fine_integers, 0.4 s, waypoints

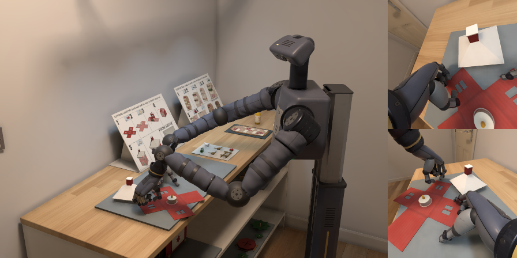R 587 50 22, -36 53 -77, 83 56 0, 69, tips 15 -10 124, 16 103 125, 6 44 74, -10 41 66, -22 39 59. L 632 209 33, -21 -9 -97, -93 -30 23, 18, tips 17 -24 106, 17 -70 107, 6 -43 74, -10 -40 66, -21 -39 60. Camera 403 1693 903, 3 -94 -35, -100 -4 0
58669,4988,2245,-11693,-22009,-4239,6885,1535,-1048,12355,1605,10299,12473,638,4376,7386,-955,4051,6562,-2159,3924,5938,63165,20899,3296,23817,-17196,-1663,1757,1670,-2420,10614,1688,-7006,10748,616,-4346,7411,-1007,-4014,6608,-2128,-3923,5958

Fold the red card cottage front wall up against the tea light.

58406,5753,4275,-13470,-21150,-4783,6710,1477,-851,12386,1458,10220,12453,639,4382,7310,-962,4058,6440,-2153,3873,5965,63138,20875,3285,23815,-17211,-1621,1778,1649,-2418,10561,1691,-7016,10743,614,-4378,7422,-1022,-4044,6601,-2115,-3916,5899
